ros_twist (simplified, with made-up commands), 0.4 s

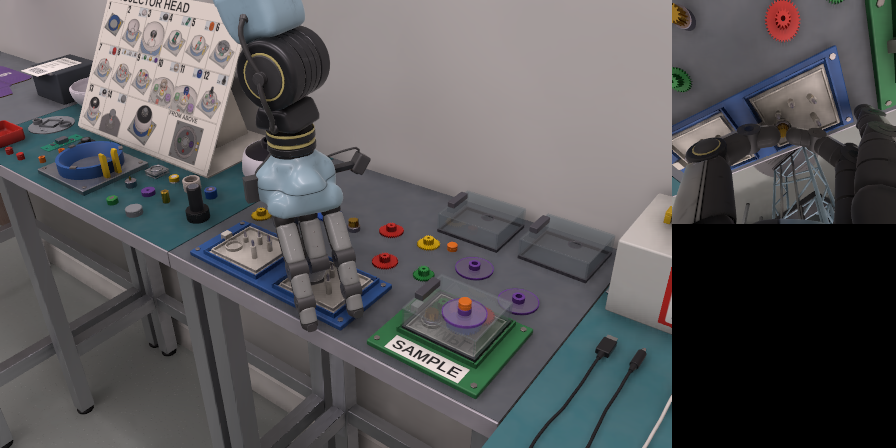R 379 -389 827, -4 -3 -100, -78 -62 5, 6, tips 0 -17 157, 30 100 175, 0 13 160, -30 99 175. Camera -315 -661 1348, 81 26 -52, 28 -96 -5

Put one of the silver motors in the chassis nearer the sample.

twist: {linear: {x: 0.002, y: 0.001, z: 0.006}, angular: {x: 0.00, y: 0.00, z: 0.00}}
gripper: {position: 0.007}
thumb: {thumb_x: 0.000, thumb_y: -0.013, thumb_z: 0.005}
index: {index_x: 0.000, index_y: 0.000, index_z: 0.000}
middle: {middle_x: 0.000, middle_y: 0.023, middle_z: 0.009}
ring: {ring_x: 0.000, ring_y: 0.000, ring_z: 0.000}
